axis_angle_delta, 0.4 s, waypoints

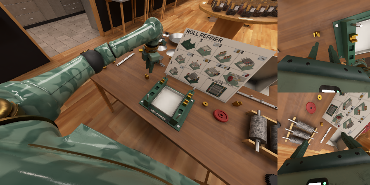R 524 -378 1146, 33 0 -94, 79 54 28, 110. L 581 149 940, 0 -1 -100, -70 -71 1, 34. Base. Camera 150 29 1318, 53 23 -82, 40 -92 0

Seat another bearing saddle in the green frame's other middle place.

right position: 0.0 0.0 0.0
left position: 3.3 1.6 -3.7; rotation: 0.00 -0.04 1.00 14.7
base: 0.0 0.0 0.0
